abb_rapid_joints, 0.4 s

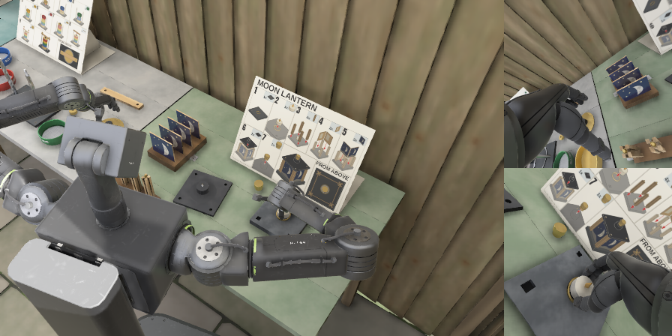R joints 97 71 -122 126 43 -54 73, 449 -268 840, -8 0 -100, 100 1 -8, 32, tips 13 15 105, 20 60 105, 5 59 105, -8 34 48, -18 34 44. L joints 138 81 -124 131 75 -71 52, 442 301 1035, 0 0 -100, -100 0 0, 81, tips 13 10 103, 18 -89 104, 3 -90 105, -11 -90 102, -24 -88 86. Torso joints 676. Base. Camera -366 -459 2020, 61 22 -76, 35 -94 1
T_ROB_R: MoveAbsJ [97.0,71.0,-121.5,126.2,42.9,-54.1,73.1], vmax, fine, tool0;
T_ROB_R: g_MoveTo 31.9;
T_ROB_R: Set_thumb [12.9,14.9,104.6];
T_ROB_R: Set_index [19.9,59.6,105.5];
T_ROB_R: Set_middle [5.2,59.2,104.9];
T_ROB_R: Set_ring [-8.1,34.2,48.0];
T_ROB_R: Set_little [-18.0,33.6,43.9];
T_ROB_L: MoveAbsJ [137.7,81.5,-124.0,131.1,75.0,-71.3,51.6], vmax, fine, tool0;
T_ROB_L: g_MoveTo 80.6;
T_ROB_L: Set_thumb [12.6,10.3,103.3];
T_ROB_L: Set_index [17.7,-89.1,104.2];
T_ROB_L: Set_middle [3.4,-89.5,105.2];
T_ROB_L: Set_ring [-10.6,-90.1,102.1];
T_ROB_L: Set_little [-23.7,-87.9,85.7];
Set_torso [675.7];
Set_base [0.0,0.0,0.0];

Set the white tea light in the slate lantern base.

T_ROB_R: MoveAbsJ [94.9,72.9,-121.4,128.4,35.6,-53.3,77.0], vmax, fine, tool0;
T_ROB_R: g_MoveTo 17.1;
T_ROB_R: Set_thumb [13.7,27.9,102.4];
T_ROB_R: Set_index [19.2,52.5,103.4];
T_ROB_R: Set_middle [5.2,55.3,103.9];
T_ROB_R: Set_ring [-8.2,34.4,47.7];
T_ROB_R: Set_little [-18.0,34.6,42.9];
